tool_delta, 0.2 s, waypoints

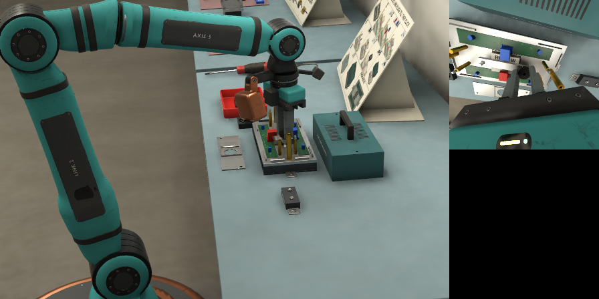R 104 711 1562, 0 100 0, 49 0 -87, 22. Base. Camera 782, -2 43 90, 100 5 0

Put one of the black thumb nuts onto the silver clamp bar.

R500500501500500499512 B500499500
